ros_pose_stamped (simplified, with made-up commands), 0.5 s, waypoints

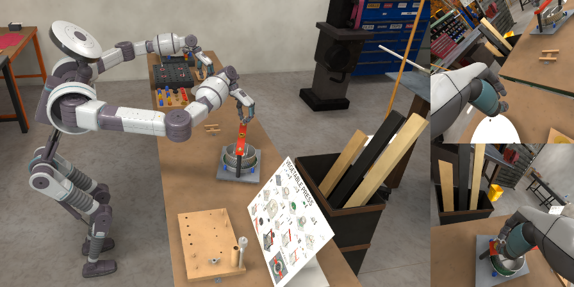R 907 -228 204, 0 0 -100, 55 -83 0, 10, tips 22 43 153, 30 74 154, 5 74 154. L 883 415 193, 0 1 -100, -71 71 0, 16, tips 21 -40 153, 30 -76 155, 6 -76 155. Base. Camera 208 -1744 1107, 28 79 -54, 95 -32 3
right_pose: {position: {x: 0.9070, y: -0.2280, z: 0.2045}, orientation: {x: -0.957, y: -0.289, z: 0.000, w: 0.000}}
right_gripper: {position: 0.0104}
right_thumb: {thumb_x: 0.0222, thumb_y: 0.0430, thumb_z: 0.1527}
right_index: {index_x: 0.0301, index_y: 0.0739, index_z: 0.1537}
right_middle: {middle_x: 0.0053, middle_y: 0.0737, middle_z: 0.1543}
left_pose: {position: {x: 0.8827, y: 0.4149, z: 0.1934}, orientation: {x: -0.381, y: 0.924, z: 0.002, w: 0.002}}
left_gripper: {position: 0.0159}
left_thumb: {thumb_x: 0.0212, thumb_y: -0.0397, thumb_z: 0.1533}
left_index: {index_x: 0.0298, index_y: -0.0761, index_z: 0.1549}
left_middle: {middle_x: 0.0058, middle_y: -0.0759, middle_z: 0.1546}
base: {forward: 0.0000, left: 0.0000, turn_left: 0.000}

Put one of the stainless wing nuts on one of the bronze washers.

right_pose: {position: {x: 0.9065, y: -0.2269, z: 0.1999}, orientation: {x: -0.957, y: -0.289, z: 0.015, w: -0.017}}
right_gripper: {position: 0.0000}
right_thumb: {thumb_x: 0.0223, thumb_y: 0.0494, thumb_z: 0.1506}
right_index: {index_x: 0.0299, index_y: 0.0705, index_z: 0.1527}
right_middle: {middle_x: 0.0057, middle_y: 0.0692, middle_z: 0.1526}
left_pose: {position: {x: 0.8827, y: 0.4150, z: 0.1932}, orientation: {x: -0.381, y: 0.924, z: 0.002, w: 0.002}}
left_thumb: {thumb_x: 0.0212, thumb_y: -0.0398, thumb_z: 0.1533}
left_index: {index_x: 0.0297, index_y: -0.0760, index_z: 0.1549}
left_middle: {middle_x: 0.0058, middle_y: -0.0765, middle_z: 0.1537}
base: {forward: 0.0001, left: 0.0001, turn_left: 0.000}
